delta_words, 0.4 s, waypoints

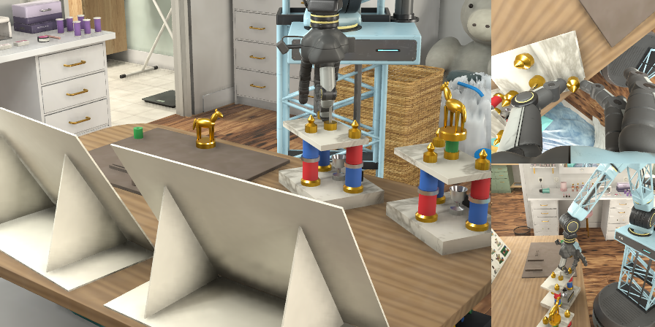R 161 489 1714, 0 100 0, -7 0 100, 23, tips 0 -24 176, 30 98 175, 0 22 178, -30 100 175. Camera 659, -1 34 94, 100 2 0

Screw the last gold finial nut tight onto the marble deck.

R right 0 ccw 30 open 6t500496500i500500500m500502500r500500500
